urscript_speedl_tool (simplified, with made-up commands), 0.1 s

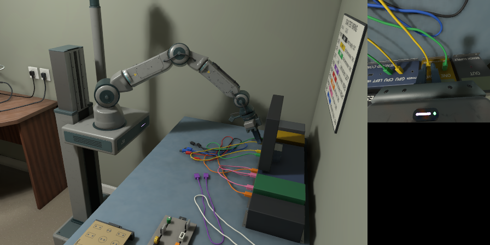R 384 656 1213, 45 88 -18, 36 0 93, 11. Base. Camera 710, 1 43 90, 100 -3 0

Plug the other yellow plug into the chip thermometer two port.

speedl(in_tool([-0.034, 0.005, 0.021, -0.01, -0.08, 0.02]), a=5)
rq_move(255)
set_base([0.000, 0.000, 0.00])
